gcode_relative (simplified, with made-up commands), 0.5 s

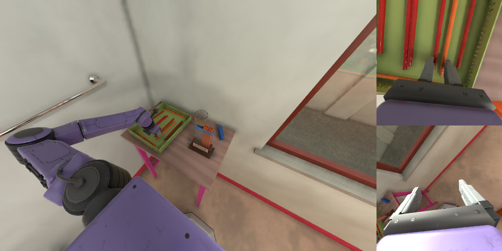R 299 -479 293, 58 -6 -81, -46 -84 -27, 94. L 394 473 32, 29 0 -96, 1 -100 0, 28. Base. Head 35 49. Camera 114 45 657, 54 38 -75, 57 -82 0

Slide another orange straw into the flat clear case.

T2 G91 G1 X-15.6 Y-10.7 Z1.5
